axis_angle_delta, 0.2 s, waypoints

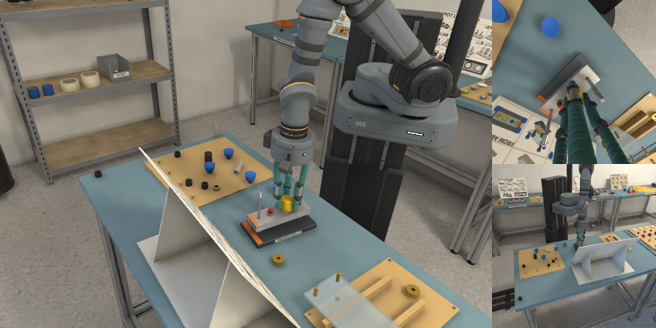R 324 -159 74, 0 0 -100, -74 67 0, 32. Base. Camera 1089 20 678, -79 -30 -54, -37 93 2

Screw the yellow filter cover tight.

rotation: 0.00 -0.01 -1.00 28.5; gripper: 2.7
base: 0.0 0.0 0.0
